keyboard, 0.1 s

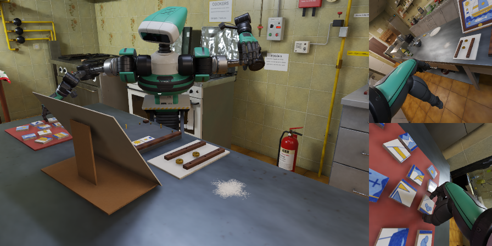R -671 441 1324, -18 96 23, -81 -1 -58, 30, tips 14 14 124, 15 74 125, 6 44 69, -10 40 62, -21 40 55. L 264 161 1255, 1 99 -16, -3 16 99, 96, tips 15 12 123, 21 -106 124, 4 -106 125, -13 -107 122, -28 -104 102. Base. Camera 468, 0 34 94, 100 1 0

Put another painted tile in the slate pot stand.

R> d6 r14 s3 q2 x15 thumb 0 1 1 middle 0 0 -2 ring 0 0 -2 little 0 0 -2
